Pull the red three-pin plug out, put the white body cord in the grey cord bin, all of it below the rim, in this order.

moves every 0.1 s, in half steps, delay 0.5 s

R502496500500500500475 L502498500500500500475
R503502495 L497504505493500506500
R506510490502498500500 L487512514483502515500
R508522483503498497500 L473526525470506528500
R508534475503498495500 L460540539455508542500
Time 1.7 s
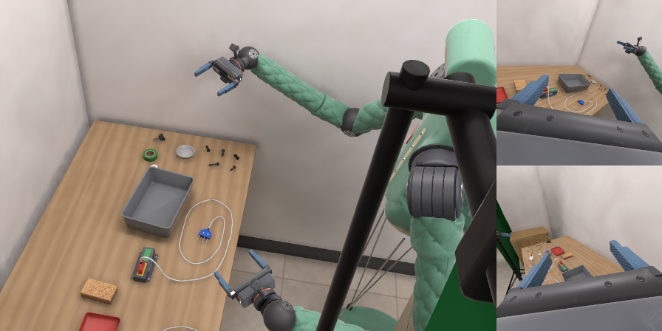C545 R485796648432507427427482566110e635847668 L515827478442507581580488558110e665869433

R508546467505496495500 L454548547444510549500
R511556462506496492500 L453552549439514553500
R514562459506496492500 L455552549436516556500
R516564457506494492500 L457550548436518558500
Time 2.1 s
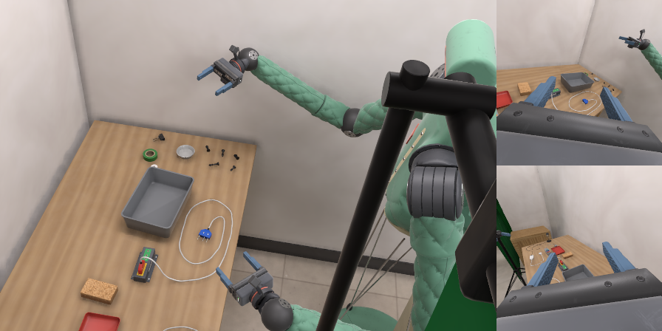C545 R486799646433509426426482565085e636847668 L512830481443510581582505557085e661869433

R514562459508494492500 L460548547438522555500e433492474
R512564460508496492500 L460548547437524553500
R512562460506496492500 L463546542439524553500
R514562457506494492500 L465544542437528553500
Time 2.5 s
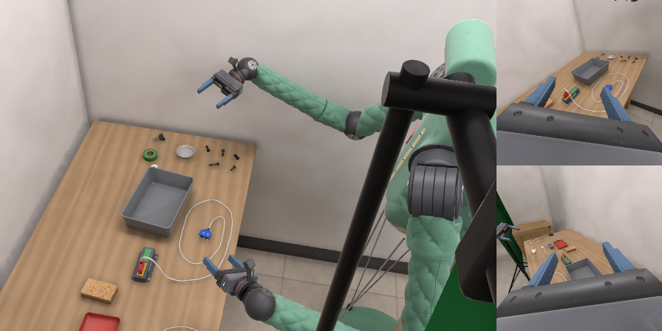C545 R488813637436516425423484562085e640850666 L500843493444525579571563531085e650869428

R514562459508494492500 L467544539437530553500
R514564459508496492500 L468542537439530553500
R514564459506496492500 L472540534441532550500
R515562461506496492500 L473536532440534548500
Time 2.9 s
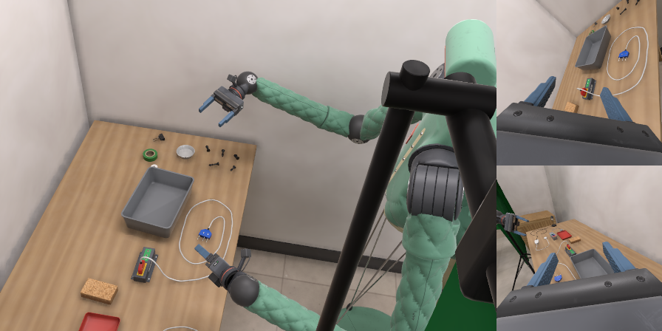C545 R490825629439523424421485559085e643853663 L492853502445536575544589489085e638866421

R513562462506494492500 L473536532438536547500
R512562460506494492500 L474536529440536546500
R514564459508496492500 L473534525440538546500
R515562461508496492500 L475532523439538544500
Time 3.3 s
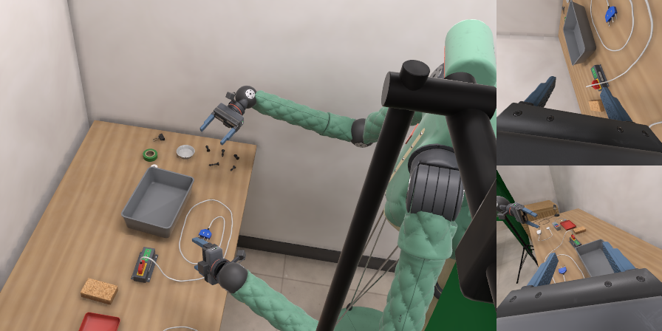C545 R492840620444530423418487555085e646855661 L484863511445548568500582443085e623860412

R515562461506496492500 L477530522439540544500
R515562461506494492500 L478530520439542543500
R515562461506494492500 L477528516438542541500
R512562460506496492500 L475526515438542541500
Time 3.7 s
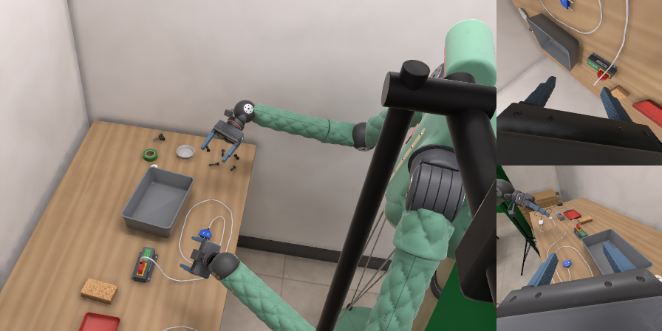C545 R495856610449539423415490551085e647857658 L477872518443558558453535419085e607853405

R510564460508496492500 L477524514438544539500
R508562459508494492500 L478522512437544537500
R504560458506496492500 L477522508435544537500
R500560459506496492500 L479520507437542535500
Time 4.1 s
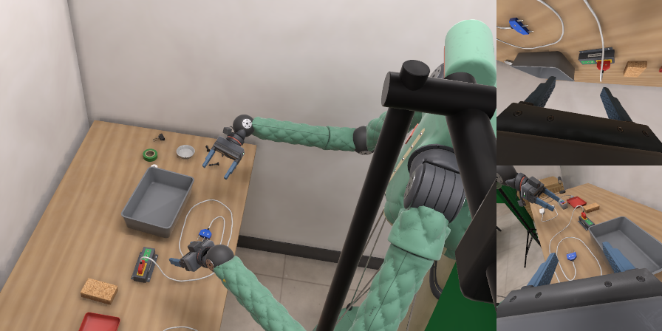C545 R497870601455545423412492547085e648859655 L471880522440564548426479436085e592844402

R498560459508494492500 L479518505437544535500
R496556460508496492500 L478516504436544533500
R494552462507496494500 L478514502436542531500
R492544467505496495500 L478512502433544529500
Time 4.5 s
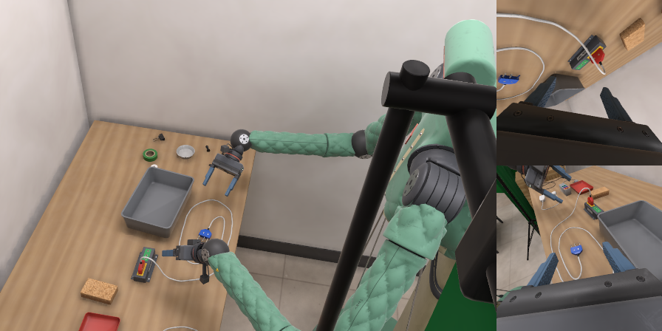C545 R498883593460551424410495544085e646861650 L466885524436566539424440475085e578836402

R494532475505498495500 L477512498431544530500
R497522482 L477510498431544530500
R499510490502498500500 L481508497432542526500
R501502498 L480506495432540526500
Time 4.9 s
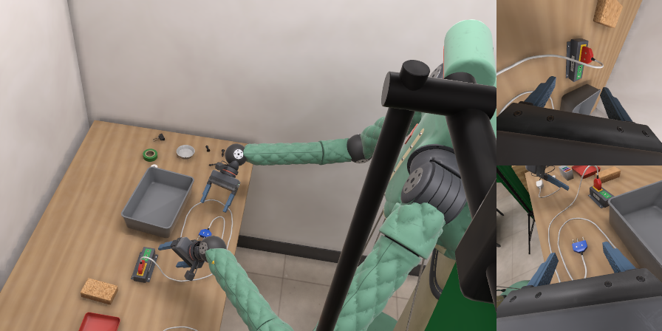C545 R496896584466557425409498541085e641862645 L461889524430565529443425533085e566829404

R502498501500500500500 L480506493432538526500
L480504495434538523500
L483500496447530518500
L488500495460522512500
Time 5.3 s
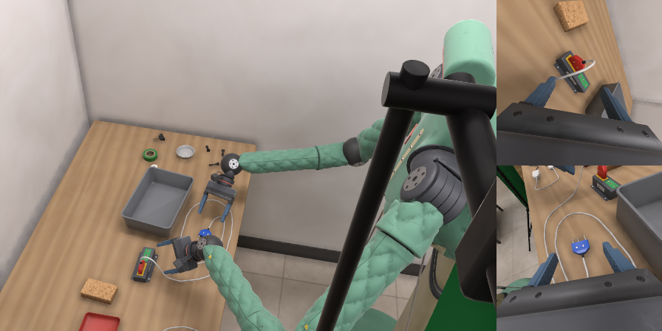C545 R495902579468559426408500539085e637862642 L455892524424562520478447582085e556822407

L497500497477512506500
hold
L502496501
L502496501500500502500
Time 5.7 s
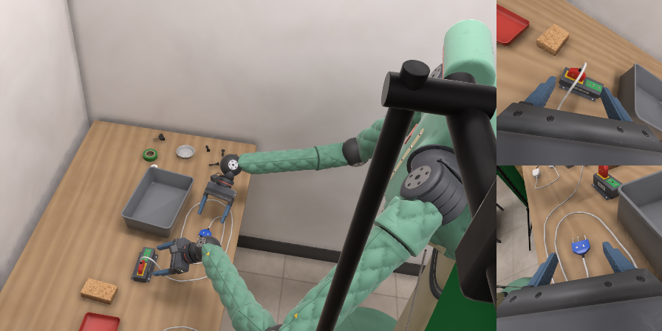C545 R495902579468560426408500539085e637862641 L450894522418555513510493599085e549817410

L502496501
L502496501500500500500
hold
hold
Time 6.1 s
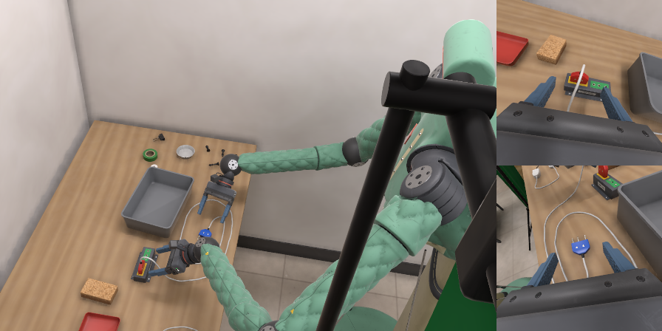C545 R495902579468560426408500539085e637862642 L449894521417555512514500599085e548815410

hold
L504496501
R504494501 L506494500
hold
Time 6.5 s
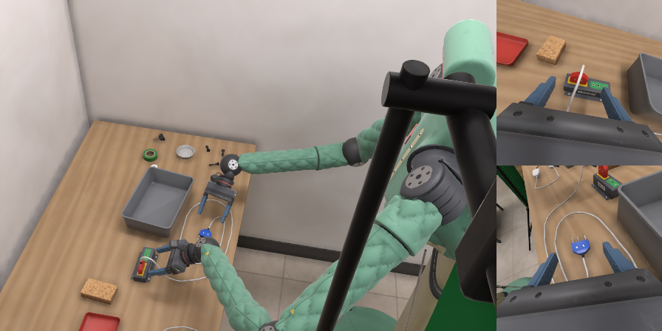C545 R495902579468560426408500539085e637862641 L449894522417554512514500599085e548816411

L502494501
R502496501
hold
R502498500500500500481 L502498501500500500481
R499506494 L495504503
R496514484 L483512504
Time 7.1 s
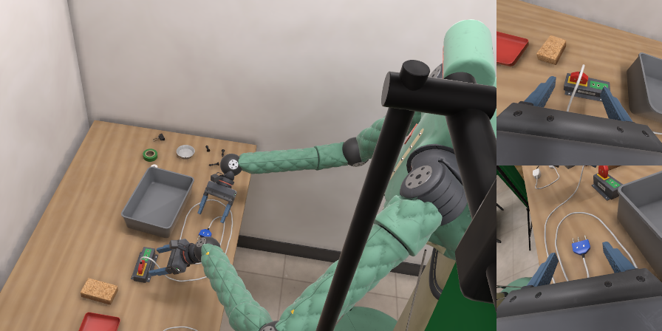C545 R495902579468560426408500539085e638862642 L450894522417554512514500599085e548815410

R492522475 L472520505
R489528472 L467524506
R488528468 L465526509
R488528468500498500500 L465526507
R491524473 L470522506
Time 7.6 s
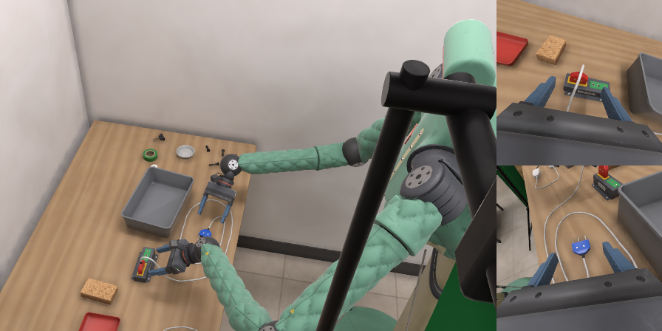C545 R494904577469560426408500539085e637863640 L448896522417555512514500599066e547816412

R495520479 L477518506
R498510490 L489508505
R501500496
hold
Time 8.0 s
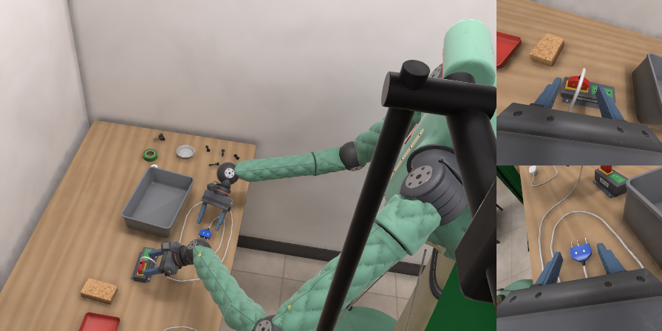C545 R492910571469560426408500539066e633863634 L440902523417555512514500599066e545819418

R504498501500500500460 L504496499498498500460
R502496501500500500460 L502496500498498500460
R500496502500500500462 L502496501500500500460
hold
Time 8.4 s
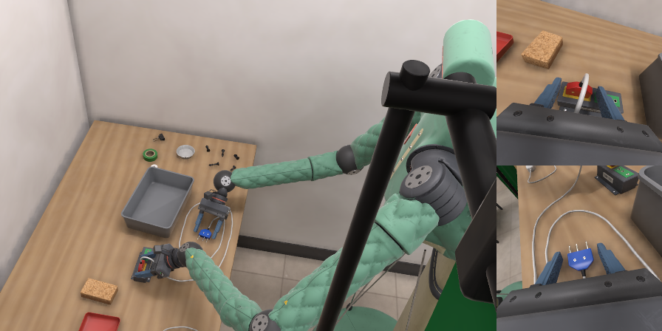C545 R490914568469560426408500538066e631864631 L436905524417555512514500599066e544821422

hold
R504498499500500500490 L502496501500500500490
R504498501500500500490 L502496501500500500490
R502498501500500500490 L502496501500500500490
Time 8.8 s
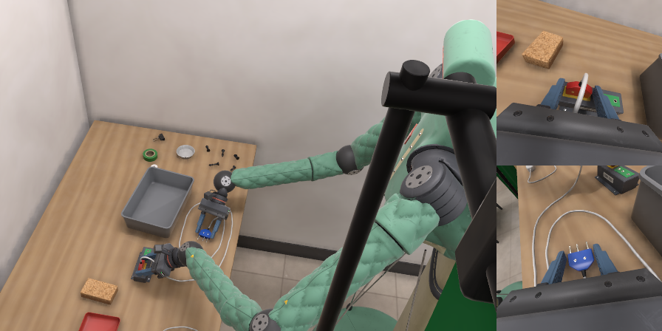C545 R490914568470560426408500538045e631864631 L436905524417555511513500599045e544821422

L502492501
L502486501
L502482501
L502478501
L502474501
L502472501
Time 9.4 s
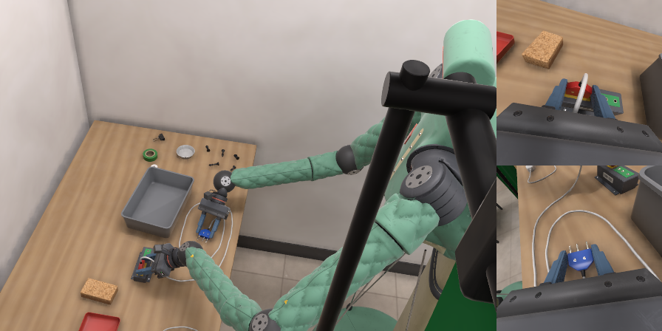C545 R490914568470560426408501538045e631864631 L436905524417555511513500599045e544821422

L502474501
L502478501
L502488501
R500498500
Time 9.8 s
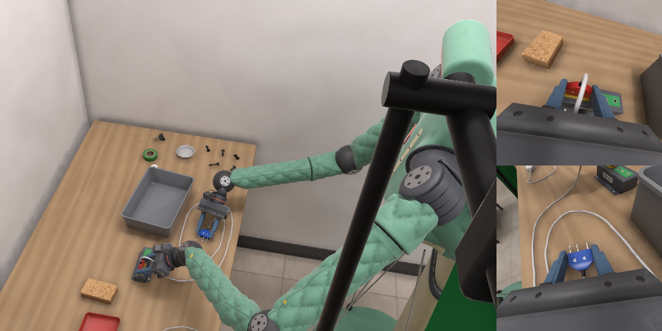C545 R489914568470560426408501538045e631864631 L436905524418556511513500599045e544820421

L502500500
hold
hold
L502496501
